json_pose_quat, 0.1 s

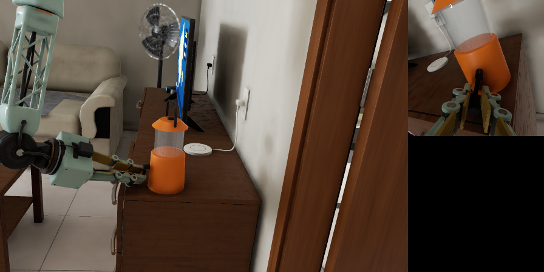R 514 656 41, 80 48 -37, 27 -83 -48, 21. Camera 575 -318 505, 12 94 -32, 99 -10 10
{"arm": {"position": [0.514, 0.656, 0.041], "rotation": [0.289, -0.829, 0.003, -0.479], "gripper": 0.021}}

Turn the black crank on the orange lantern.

{"arm": {"position": [0.516, 0.646, 0.038], "rotation": [0.151, -0.843, -0.077, -0.511], "gripper": 0.016}}
